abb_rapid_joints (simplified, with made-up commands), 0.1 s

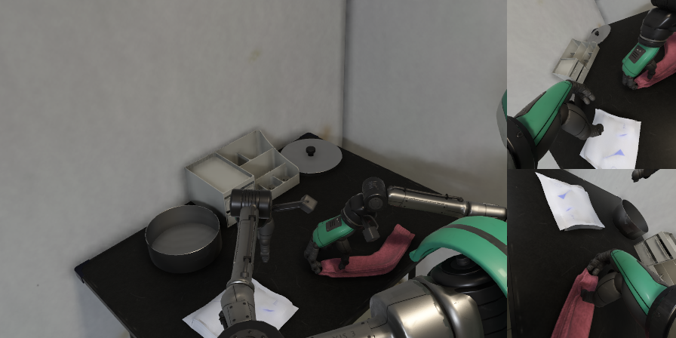R joints 47 7 -53 84 37 -67 -4, 498 103 754, -4 -3 -100, 56 83 -5, 40, tips 15 20 124, 24 77 126, 6 73 125, -10 41 66, -21 39 59. L joints 73 78 -66 114 80 -54 7, 505 271 909, -1 0 -100, -87 49 1, 52, tips 15 -13 125, 24 -80 125, 7 -80 125, -10 -40 66, -21 -39 59. Torso joints 218. Base. Camera -214 663 1679, 72 -38 -57, -51 -86 -7
T_ROB_R: MoveAbsJ [46.6,7.3,-53.3,83.5,37.2,-66.9,-3.6], v10, fine, tool0;
T_ROB_R: g_MoveTo 40.2;
T_ROB_R: Set_thumb [15.3,19.6,124.4];
T_ROB_R: Set_index [24.1,76.6,125.6];
T_ROB_R: Set_middle [6.0,73.1,124.9];
T_ROB_R: Set_ring [-9.8,40.7,65.5];
T_ROB_R: Set_little [-21.1,39.4,59.3];
T_ROB_L: MoveAbsJ [72.8,77.9,-66.4,114.2,80.3,-54.0,7.5], v10, fine, tool0;
T_ROB_L: g_MoveTo 52.4;
T_ROB_L: Set_thumb [14.9,-12.9,124.7];
T_ROB_L: Set_index [23.5,-80.4,125.3];
T_ROB_L: Set_middle [6.5,-80.2,125.4];
T_ROB_L: Set_ring [-9.8,-40.1,65.9];
T_ROB_L: Set_little [-21.1,-38.9,59.5];
Set_torso [218.1];
Set_base [0.0,0.0,0.0];

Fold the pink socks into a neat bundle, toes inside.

T_ROB_R: MoveAbsJ [46.2,7.9,-53.4,84.0,37.1,-67.1,-3.6], v50, fine, tool0;
T_ROB_R: g_MoveTo 32.4;
T_ROB_R: Set_thumb [15.3,23.6,124.4];
T_ROB_R: Set_index [24.1,70.6,125.6];
T_ROB_R: Set_middle [6.0,69.1,124.9];
T_ROB_R: Set_ring [-9.9,40.5,64.8];
T_ROB_R: Set_little [-21.6,39.4,59.5];
T_ROB_L: MoveAbsJ [72.8,77.8,-66.4,114.2,80.4,-54.0,7.5], v10, fine, tool0;
T_ROB_L: g_MoveTo 52.5;
T_ROB_L: Set_thumb [14.8,-13.0,124.7];
T_ROB_L: Set_index [23.8,-81.0,125.0];
T_ROB_L: Set_middle [6.5,-80.3,125.5];
T_ROB_L: Set_ring [-9.9,-40.1,65.7];
T_ROB_L: Set_little [-20.8,-38.9,59.6];
Set_base [-0.1,0.0,0.0];
